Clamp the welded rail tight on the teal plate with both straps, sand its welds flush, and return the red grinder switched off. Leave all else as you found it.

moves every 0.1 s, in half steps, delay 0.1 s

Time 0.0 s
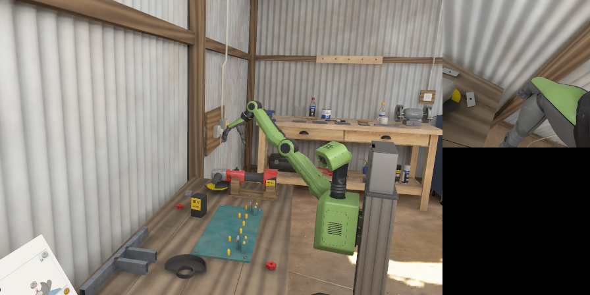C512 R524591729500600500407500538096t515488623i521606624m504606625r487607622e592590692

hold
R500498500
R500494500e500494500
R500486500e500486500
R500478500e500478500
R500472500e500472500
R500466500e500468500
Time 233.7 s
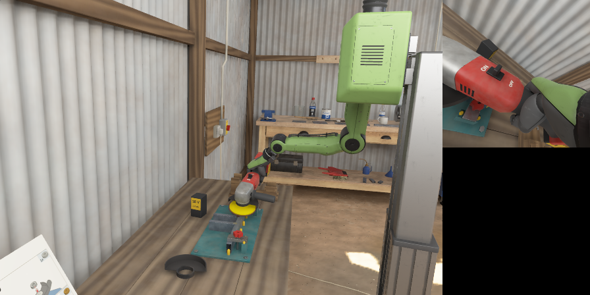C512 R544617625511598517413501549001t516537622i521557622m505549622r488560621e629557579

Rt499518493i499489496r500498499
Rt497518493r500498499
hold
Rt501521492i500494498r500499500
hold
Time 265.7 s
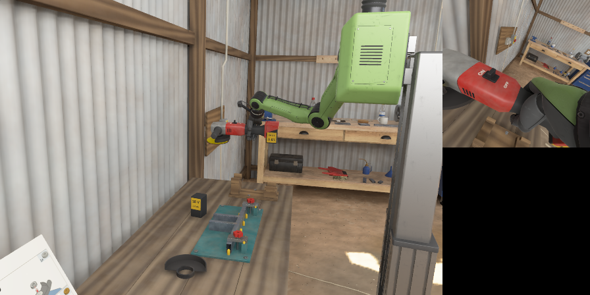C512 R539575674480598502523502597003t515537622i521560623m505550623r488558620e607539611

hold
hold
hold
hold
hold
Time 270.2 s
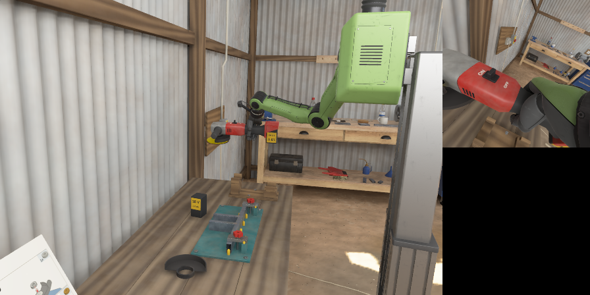C512 R539575674480598502523502597003t515537622i521560623m505550623r488558620e607539611

R496498492e494512501
R497510490e496524502
R497522490e496534502
R496528492e496536499
R497524495e496534502
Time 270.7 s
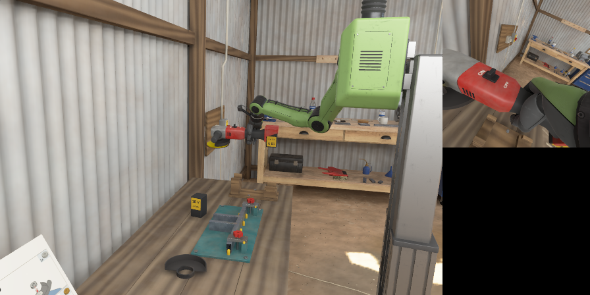C512 R539581674480598502523503597003t515537622i521560623m505550623r488558620e607543611

R498516493e496532502
R496514492e496532502
R496516492e496534502
R496518492e496534502
R496518492e496534502
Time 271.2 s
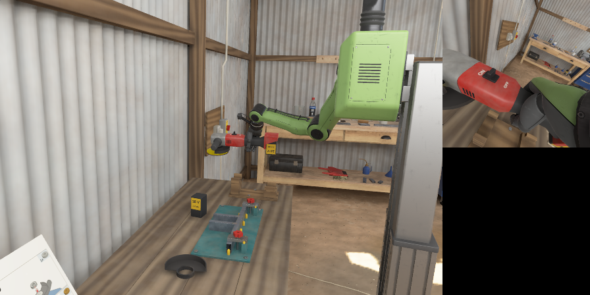C512 R539590674480598502523503597003t515537622i521560623m505550623r488558620e607551610

R496516492e496534502
R498518493e496534502
R498516493e496534502
R496516492e496534502
R496518492e496534502
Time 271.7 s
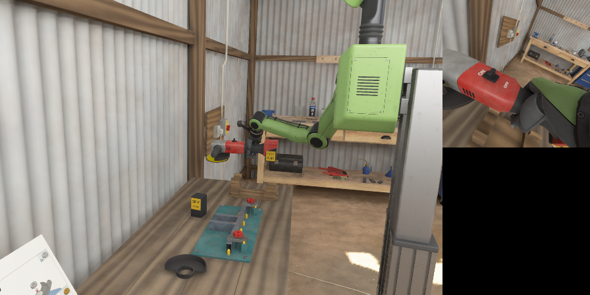C512 R539599674480598502523503597003t515537622i521560623m505550623r488558620e607560610

R496518492e496534502
R496516492e496534502
R496516492e496534502
R496516492e496534502
R498518493e496534502
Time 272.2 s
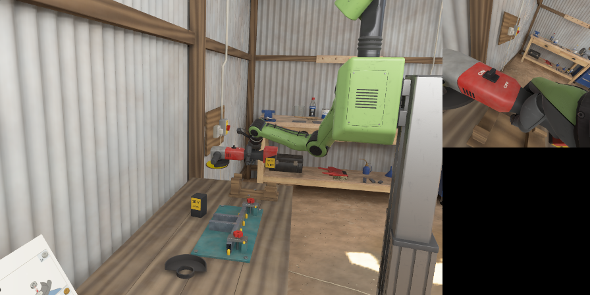C512 R539607674480598502523503597003t515537622i521560623m505550623r488558620e607568610

R497518495e496534502
R497518495e496534502
R496516492e496534502
R496516492e496534502
R496516492e496534502
